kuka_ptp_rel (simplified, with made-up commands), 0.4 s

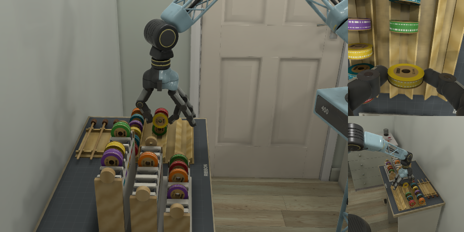R joints 70 51 58 109 -57 53 -148, 615 -299 104, 2 -1 -100, -97 26 -2, 46, tips 0 -36 176, 30 105 171, 0 33 178, -30 106 171. Torso joints 555. Base. Camera 854 929 727, -20 -87 -44, -97 22 0

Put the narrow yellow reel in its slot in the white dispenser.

PTP_REL {A1 -0.46, A2 -8.59, A3 2.41, A4 11.85, A5 -1.70, A6 -9.01, A7 10.66}
GRIP(30.9)
SET_thumb({thumb_x 0.0, thumb_y -1.0, thumb_z 0.0})
SET_index({index_x 0.0, index_y -5.8, index_z 2.8})
SET_middle({middle_x 0.0, middle_y 1.1, middle_z 1.1})
SET_ring({ring_x 0.0, ring_y -3.9, ring_z 3.1})
